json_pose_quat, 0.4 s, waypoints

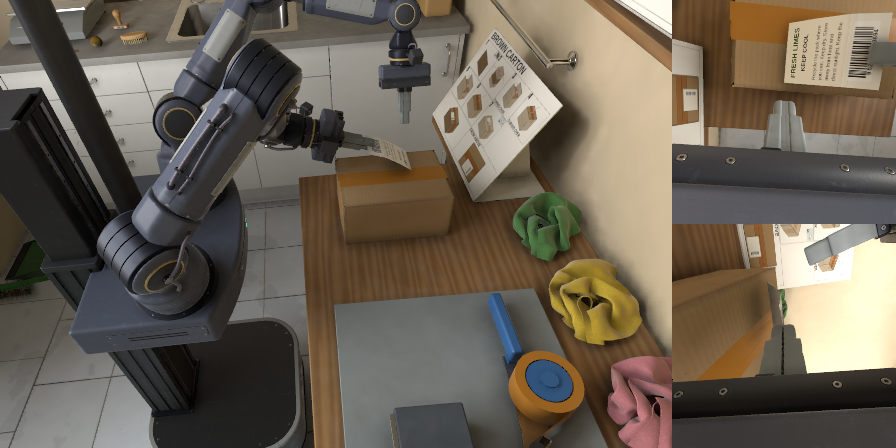R 481 125 1051, 95 -2 -31, 31 0 95, 0. L 577 191 1068, -1 -34 -94, -100 2 0, 0. Base. Camera 351 -725 1657, 4 71 -71, 99 -10 -5
{"right": {"position": [0.481, 0.125, 1.051], "rotation": [0.420, 0.577, 0.568, 0.410], "gripper": 0.000}, "left": {"position": [0.577, 0.191, 1.068], "rotation": [0.124, 0.691, -0.702, 0.121], "gripper": 0.000}, "base": [0.000, 0.000, 0.000]}

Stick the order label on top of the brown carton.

{"right": {"position": [0.482, 0.124, 1.051], "rotation": [0.419, 0.576, 0.569, 0.410]}, "left": {"position": [0.577, 0.192, 1.068]}}
